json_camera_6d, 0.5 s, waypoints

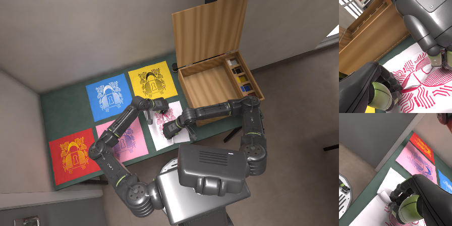R 9 128 1204, 2 32 95, -93 35 -10, 0, tips 18 40 122, 24 52 124, 5 44 124, -13 47 122, -27 49 109. L -38 -5 1251, 4 32 95, -94 33 -7, 0, tips 15 -40 122, 22 -50 124, 3 -44 124, -12 -47 122, -28 -49 110. Base. Camera 1194, -3 -32 -95
{"right": {"position": [0.009, 0.128, 1.204], "rotation": [0.365, 0.880, -0.304, -0.931, 0.351, -0.102], "gripper": 0.000, "thumb": [0.018, 0.040, 0.122], "index": [0.024, 0.052, 0.124], "middle": [0.005, 0.044, 0.124], "ring": [-0.013, 0.047, 0.122], "little": [-0.027, 0.049, 0.109]}, "left": {"position": [-0.038, -0.005, 1.251], "rotation": [0.332, 0.888, -0.319, -0.943, 0.326, -0.072], "gripper": 0.000, "thumb": [0.015, -0.040, 0.122], "index": [0.022, -0.050, 0.124], "middle": [0.003, -0.044, 0.124], "ring": [-0.012, -0.047, 0.122], "little": [-0.028, -0.049, 0.110]}, "base": [0.000, 0.000, 0.000]}

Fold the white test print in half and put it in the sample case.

{"right": {"position": [0.010, 0.130, 1.206], "rotation": [0.361, 0.884, -0.296, -0.933, 0.347, -0.099], "gripper": 0.000, "thumb": [0.020, 0.066, 0.109], "index": [0.019, 0.035, 0.117], "middle": [0.005, 0.038, 0.120], "ring": [-0.013, 0.046, 0.122], "little": [-0.027, 0.049, 0.109]}, "left": {"position": [-0.038, -0.004, 1.255], "rotation": [0.340, 0.883, -0.324, -0.939, 0.335, -0.074], "gripper": 0.000, "thumb": [0.019, -0.067, 0.109], "index": [0.019, -0.034, 0.117], "middle": [0.005, -0.038, 0.120], "ring": [-0.012, -0.048, 0.122], "little": [-0.028, -0.050, 0.110]}, "base": [0.000, -0.001, -0.001]}
